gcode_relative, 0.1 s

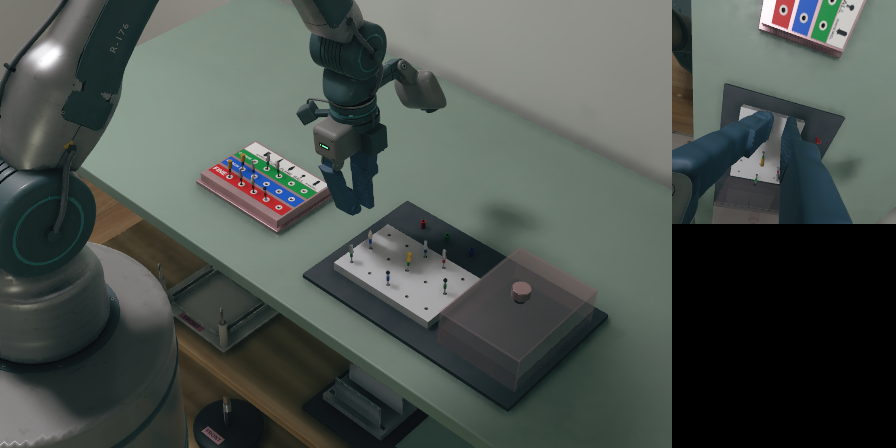R 508 -102 87, 4 -8 -100, 100 -8 4, 15. Camera -487 -834 1081, 60 47 -64, 62 -78 1

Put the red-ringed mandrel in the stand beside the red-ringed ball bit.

G91 G1 X3.5 Y-22.9 Z0.0
